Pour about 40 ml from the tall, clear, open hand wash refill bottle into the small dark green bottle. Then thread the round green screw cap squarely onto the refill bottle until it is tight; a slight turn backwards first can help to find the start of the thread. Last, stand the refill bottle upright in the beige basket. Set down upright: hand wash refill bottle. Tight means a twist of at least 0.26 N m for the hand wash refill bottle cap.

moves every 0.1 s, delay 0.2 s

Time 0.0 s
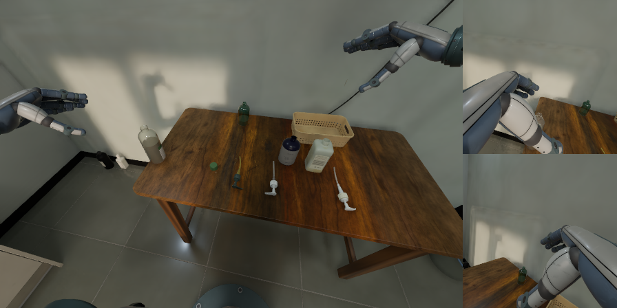C548 R571539354439574528483453587093t515490622i521603619m504605623r487605619l472601598e620552243 L409560339571558539533521408093t515510622i521397619m504395623r487394619l472398598e380595231

hold
R500502500 L500502500
R500508500e500508500 L500508500e500508500
R500517500e500517500 L500516500e500517500
R500524500e500522500 L500523500e500522499
R500526501e501524499 L500526501e501524498
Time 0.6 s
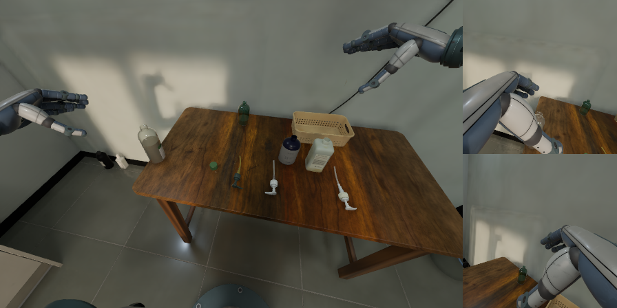C548 R572540354439574528483453587093t515490622i521603619m504605623r487605619l472602598e620551243 L409561339571558539533521408093t515510622i521397619m504395623r487394619l472398598e380594231

R500524500e501523500 L500525500e501523499
R500520500e500520500 L500520500e500521500
R500519500e500519500 L500519500e500519500
R500519500e500519500 L500519500e500519500
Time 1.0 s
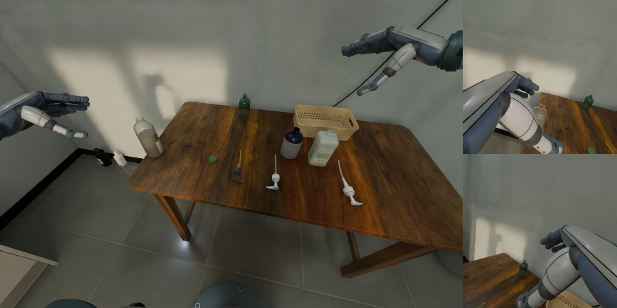C548 R571541354439574528483453587093t515490622i521603619m504605623r487605619l472602598e621552243 L409562339571558539533521408093t515510622i521397619m504395623r487394619l472398598e380595230

R500518500e500519500 L500518500e500519500
R500518500e500518500 L500517500e500518500
R500516500e499517500 L500516500e499517501
R500509500e498513501 L500510500e498513502
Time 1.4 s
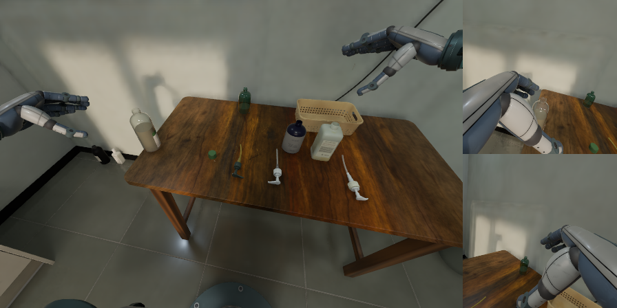C548 R572541354439574528483453587093t515490622i521603619m504605623r487605619l472602598e621552243 L409562339571558539533521408093t515510622i521397619m504395623r487394619l472398598e380595230

hold
hold
hold
hold
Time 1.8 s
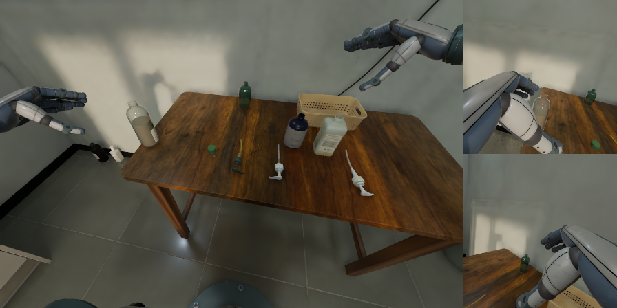C548 R571538354439574527483454587093t515490622i521603619m504605623r487605619l472602598e620552243 L409560339571558539533521408093t515510622i521397619m504395623r487394619l472398598e379594231

hold
L501501503501497498500
L501503507503492497500
L502505511504488495500
L502506513505485493500
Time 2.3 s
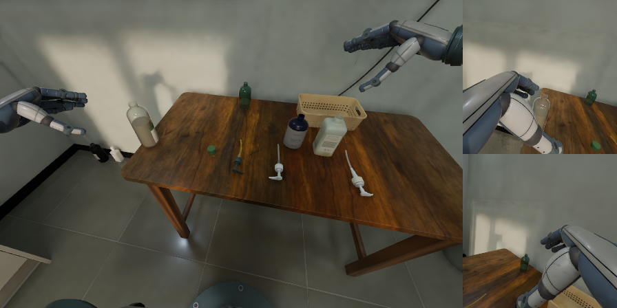C548 R572539354439574528483454587093t515490622i521603619m504605623r487605619l472602598e620552243 L409560339571557541535521409093t515510622i521397619m504395623r487394619l472398598e380595231

L502506514505484493500
L503506514505484493500
L503506514505484493500
L503506515506484493500
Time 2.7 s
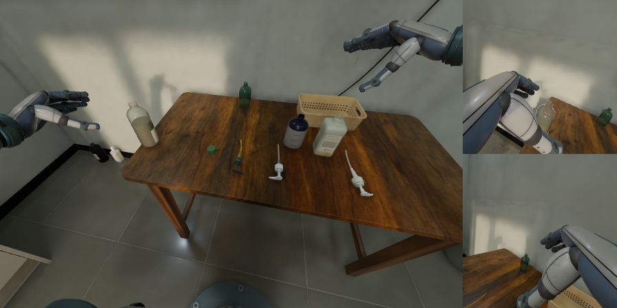C548 R572539354439574528483454587093t515490622i521603619m504605623r487605619l472602598e620552243 L410562345565547559555523420093t515510622i521397619m504395623r487394619l472398598e381598228

L504507514506484493500
L504508514506484492500
L504510514506484492500
L504512513505483493500
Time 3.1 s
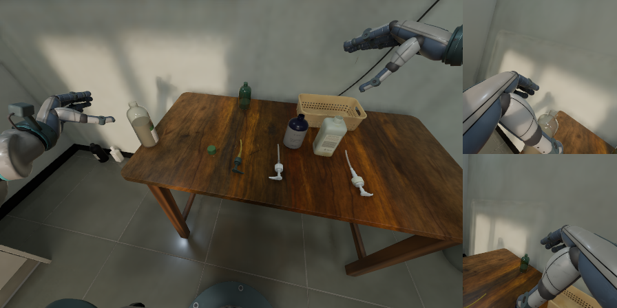C548 R572539354439574528483454587093t515490622i521603619m504605623r487605619l472602598e620552243 L411564352553536577575522437093t515510622i521397619m504395623r487394619l472398598e381598229

L505516511505483493500
L505519510506484493500e496489517
L506524508506484493500
L507530506506483493500
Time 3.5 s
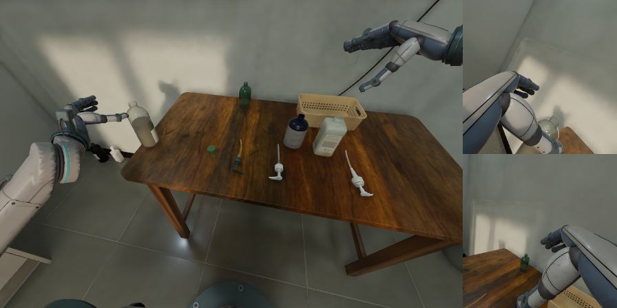C548 R572539354439574528483454587093t515490622i521603619m504605623r487605619l472602598e620552243 L412569358536524590590517459093t515510622i521397619m504395623r487394619l472398598e379595234

L508538502505484493500
L508546499505484493500
L508550497505484494500e512431560
L509550496505486495500
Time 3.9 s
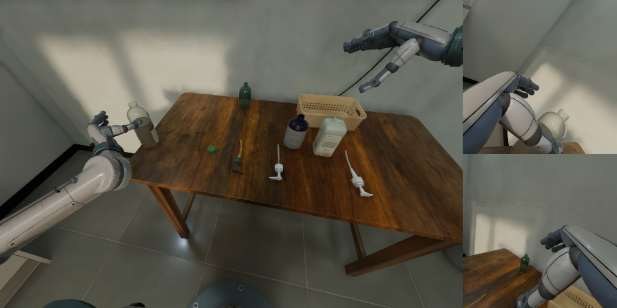C548 R572539354439574528483454587093t515490622i521603619m504605623r487605619l472602598e620552243 L415582361516512598598510483093t515510622i521397619m504395623r487394619l472398598e377583245

L510542497504489495500
L507529498502492496500
L503515498500495498500
L501505499
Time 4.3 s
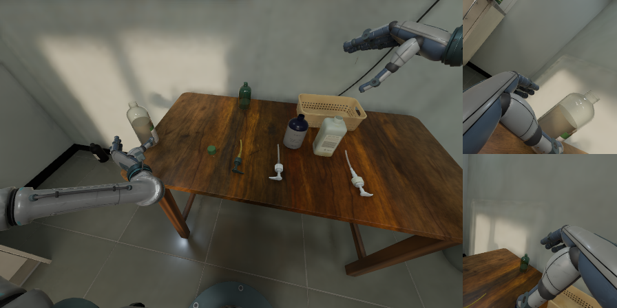C548 R572539354439574527483454587093t515490622i521603619m504605623r487605619l472602598e620552243 L418602359497504600600502503093t515510622i521397619m504395623r487394619l472398598e386561271

hold
hold
L501498510t500494500i500505502m500506500r500506500l500504502
L501496521t500488500i500511503m500512500r500512500l500508504
